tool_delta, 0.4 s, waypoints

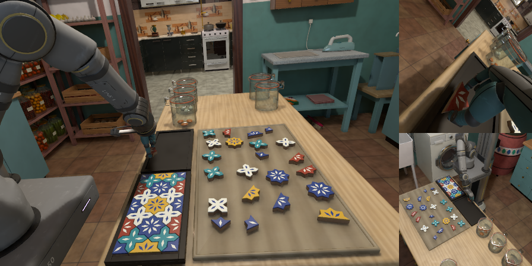R -196 397 694, 0 100 2, 1 -2 100, 27, tips 13 13 104, 13 67 105, 5 38 53. Base. Camera 1223, -4 44 90, 100 8 0

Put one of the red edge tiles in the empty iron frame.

R499499504500500500485t501511498i501488498m500500501
